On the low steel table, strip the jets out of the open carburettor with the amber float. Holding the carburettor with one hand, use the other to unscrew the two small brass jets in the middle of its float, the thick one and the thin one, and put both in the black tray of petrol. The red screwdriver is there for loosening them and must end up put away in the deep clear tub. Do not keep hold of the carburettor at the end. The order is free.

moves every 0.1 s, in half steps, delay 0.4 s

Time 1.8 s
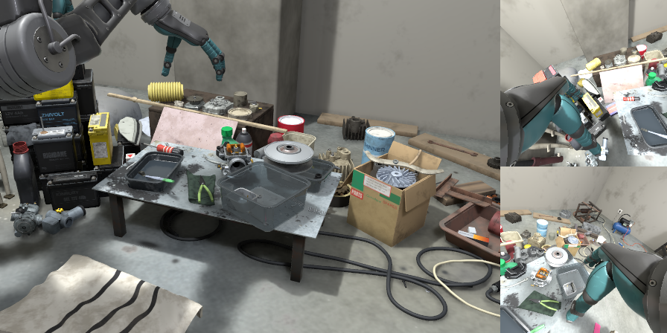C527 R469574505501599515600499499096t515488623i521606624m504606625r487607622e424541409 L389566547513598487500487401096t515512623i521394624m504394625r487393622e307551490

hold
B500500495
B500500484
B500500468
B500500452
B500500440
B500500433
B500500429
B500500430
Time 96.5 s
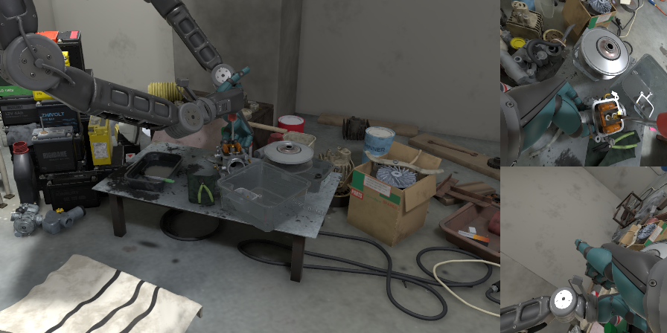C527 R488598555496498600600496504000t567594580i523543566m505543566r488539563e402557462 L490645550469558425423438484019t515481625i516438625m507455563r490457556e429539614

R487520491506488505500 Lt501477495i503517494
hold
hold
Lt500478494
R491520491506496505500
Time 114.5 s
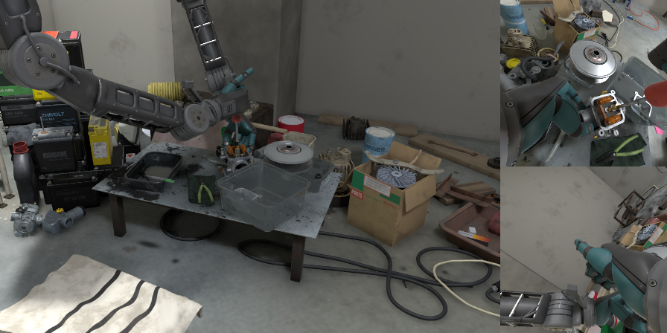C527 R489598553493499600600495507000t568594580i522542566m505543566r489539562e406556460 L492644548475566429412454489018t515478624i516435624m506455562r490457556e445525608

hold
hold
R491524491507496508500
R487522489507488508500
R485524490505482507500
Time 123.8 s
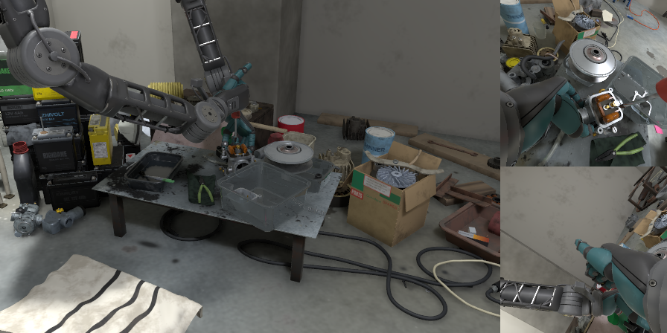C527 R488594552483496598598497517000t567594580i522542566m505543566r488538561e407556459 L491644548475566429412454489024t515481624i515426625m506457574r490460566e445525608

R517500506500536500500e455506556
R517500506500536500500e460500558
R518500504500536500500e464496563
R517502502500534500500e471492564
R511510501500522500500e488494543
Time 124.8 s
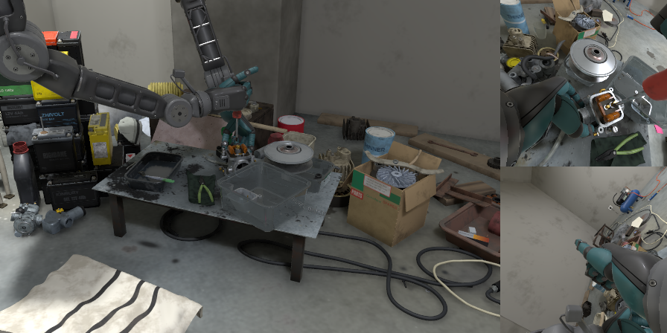C527 R497596555537495593593497463000t567594580i522542566m505543566r488538561e390557482 L491644548475566430412454489024t515481624i515426625m506457574r490460566e445525608

hold
R502498501
R504498502
R504500502
hold
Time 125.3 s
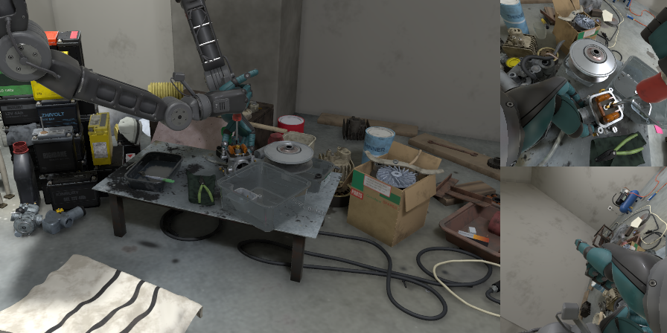C527 R497597555537495593593497463000t567594580i522542566m505543566r488538561e390557482 L491644548475566429412454489024t515481624i515426625m506457574r490460566e445525608

hold
hold
hold
R500506500
hold
R500504500
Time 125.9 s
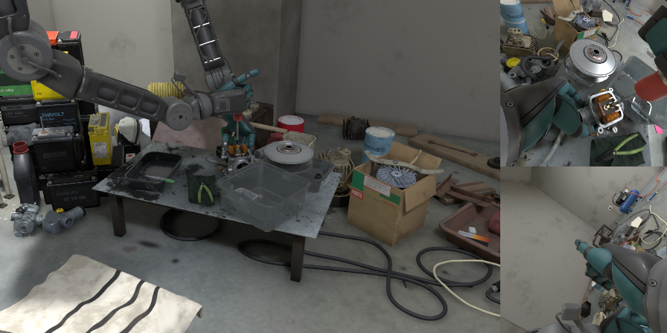C527 R498597555537495593593497463000t567594580i522542566m505543566r488538561e391557483 L492644548475566429412454489024t515481624i515426625m506457574r490460566e445525608

hold
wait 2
R502504501
R497508501500496500500
R496514500500494500500
R492518498
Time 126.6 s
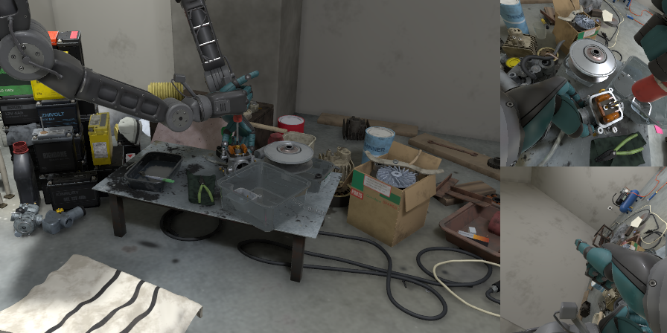C527 R498598555537495593593497463000t567594580i522542566m505543566r488538561e391557483 L492644548475566429412454489024t515481624i515426625m506457574r490460566e445525608

R490520497
R487520498502498501500
R487520496
R487520494
R487520494
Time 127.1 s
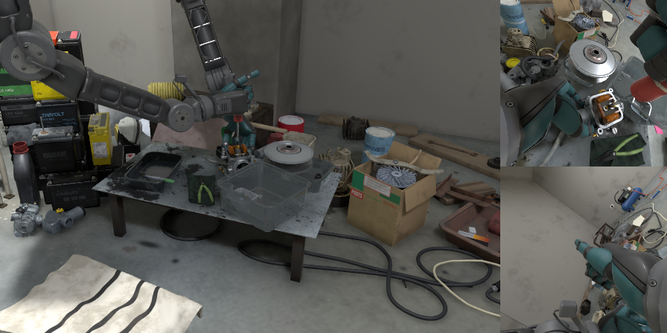C527 R498598556535497594594496465000t567594580i522542566m505543566r489538561e392557482 L492644548475566429412454489024t515481624i515426625m506457574r490460566e445525607

hold
R489522495
hold
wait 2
Lt500495500i500504500
hold
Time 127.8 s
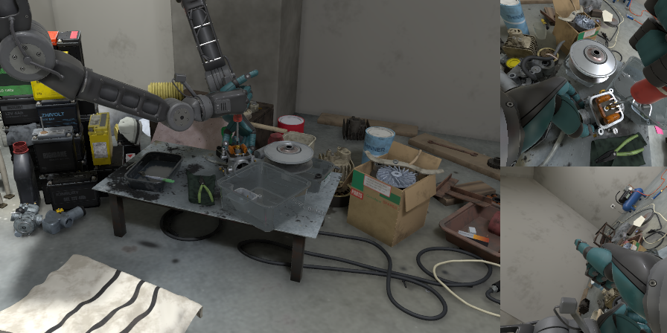C527 R498599556535498594594496465000t568594580i522542566m505543566r489538561e392557482 L492644548475566429412454489024t515481624i515426625m506457574r490460566e445525607

R488520492 Lt500495500i500504500
Lt500498500i500501500
Lt501493499i501506499m500499499r500500498
Lt501486497i502512497m500500497r500500497
Lt501483495i502514496m500500497
Lm500500497r500500497
Lt501481495i501514496m500500497r500500497
Lm500500497
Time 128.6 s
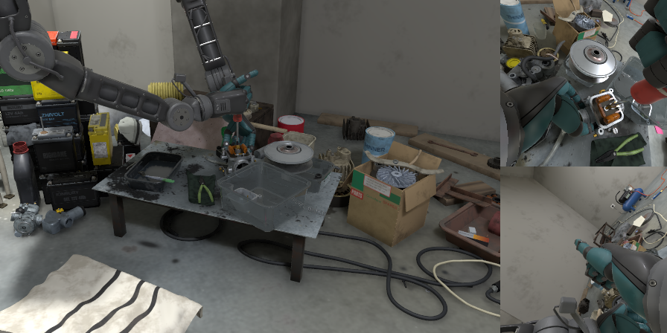C527 R497599556534498594594496465000t568594580i522542566m505543566r489538561e391557482 L492644548475566429412454489018t515478625i516432625m506457573r490460565e445525608

Lm500500497r500500497
Lm500500497
hold
Lm500500497r500499498
R486520493508490502500
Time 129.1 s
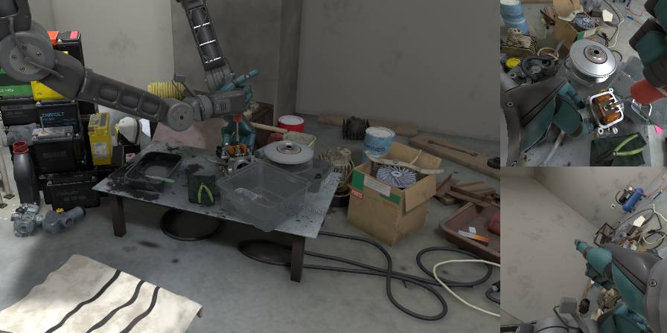C527 R497599556534498594594496466000t568594580i522542566m505543566r489538561e391557482 L492644548475566429412454489017t515477624i515433624m507457568r490460560e445525608

R481520493508482502500
R481522493505478503500 Lm500499499r500499498
R480522495505478503500
R481520493507478504500
R479520492507478504500
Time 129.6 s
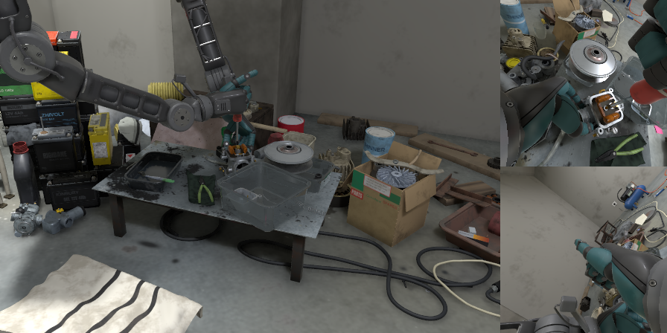C527 R496599556529498596596496471000t568594580i522542566m505543566r489538561e393558479 L492644548475566429412454489017t515477624i515433624m507457564r490459557e445525607

R479522492505478503500
R478522491505478503500
R483522489507486504500
hold
hold
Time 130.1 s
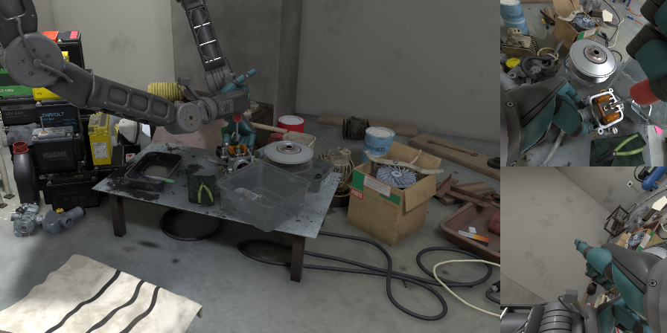C527 R493599557510499600599496490000t568594580i522542566m505543566r489538561e399558469 L492644548475566429412454489018t515477624i515433624m507456563r490458556e445525608

Lt501482496i502513497m500499499r499499500
R488520492506492505500
R484520492506484505500
R483520489507482504500 Lt501483496i502512497
R483522489507482504500 Lt501485497i502510498
R483522489506482505500 Lt500486497i501508498
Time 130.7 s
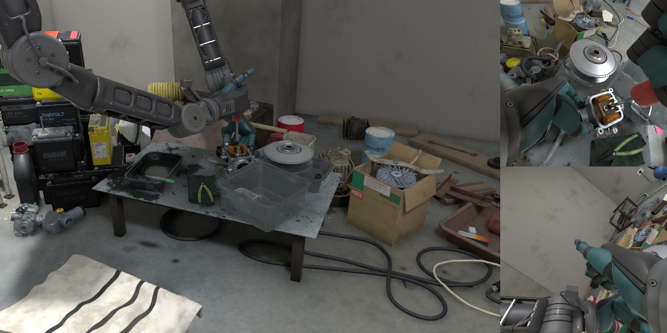C527 R492599556504498600600496496000t568594580i522542566m505543566r489538561e402557466 L492644548475566429412454489018t515477624i515433624m506455563r490457556e445525608

R482522491504482504500 Lt500487497
R481520488506480505500 Lt500488497i501507498
R483520489506482505500 Li501506499
R487520491506488505500
Lt500485497i501509498
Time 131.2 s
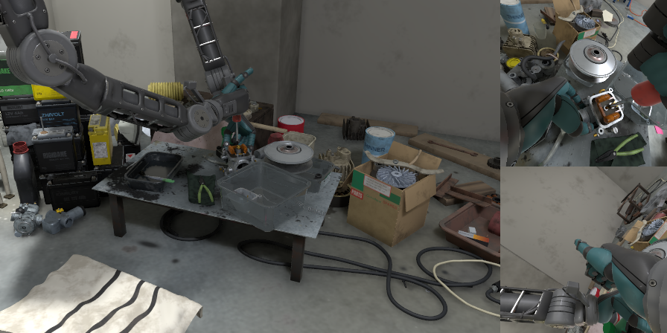C527 R489599556489499599599496511000t568594580i522543566m505543566r489538562e408556462 L492644548475566429412454489019t515477625i515433625m506455562r489457556e445525608

Lt501484496i502511497
hold
R489520490506496505500 Lt501485497
R487520491506490505500 Lt500484496
R487520491505484507500
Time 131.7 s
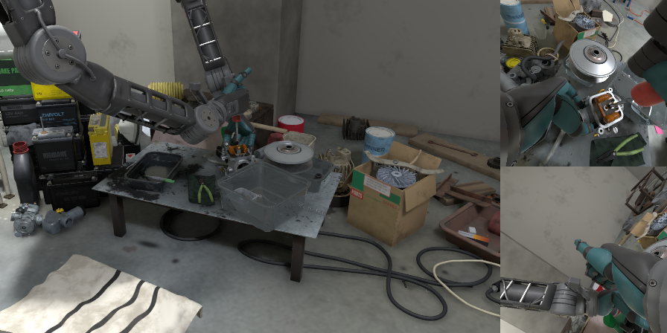C527 R487599555480499598598495519000t568594580i522543566m505543566r489538562e411555461 L492644548475566429412454488019t516478625i515433625m506455562r489457556e445525608

R486520488505482507500
R487520487505482507500
R484520488505480507500
R487520487505480507500
R485520486505480507500
R485518486505482507500
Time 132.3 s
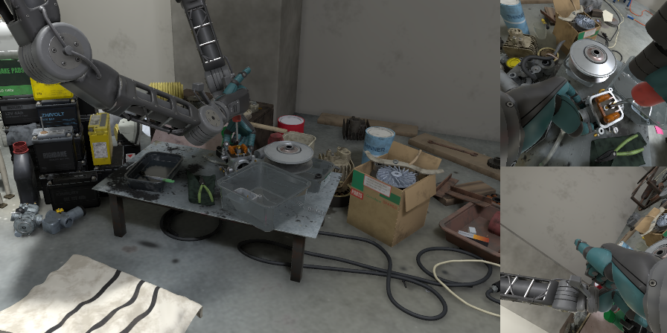C527 R486599555472499596596496528000t568594580i522543566m505543566r489538562e416553461 L492644548475566429412454488019t516478625i516433624m506455562r489457556e445525608

R488518488505488507500
hold
hold
R490518488505496507500
R489516486505488507500
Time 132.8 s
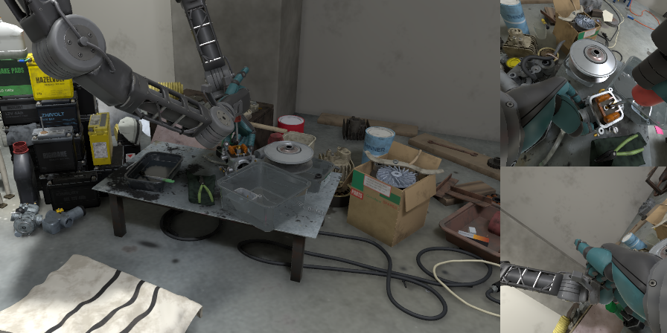C527 R484599554458499591591496542000t568594580i523543566m505543566r489538562e421551462 L492644548475566429412454488019t516478625i516433625m506455562r489457556e445525608

R484514488504482506500
R485514486504478506500
R483512485504476506500
R484512483504476506500
R484512483504476506500
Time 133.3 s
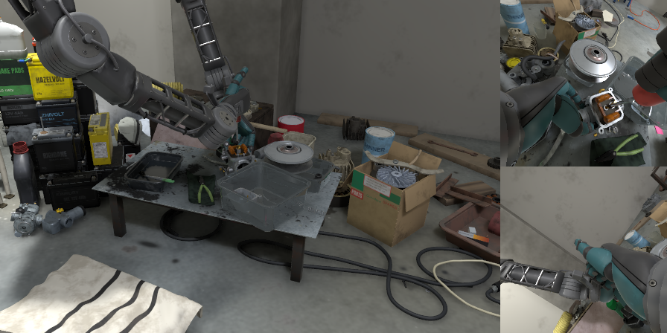C527 R483599553453499588588496547000t568594580i523543566m505543566r489538562e424549462 L492644548475566429412454488019t516477625i516433625m506455562r489457556e445525608

R486510484503478508500 Lt500483496i501512497
R486508484503486508500
hold
hold
hold
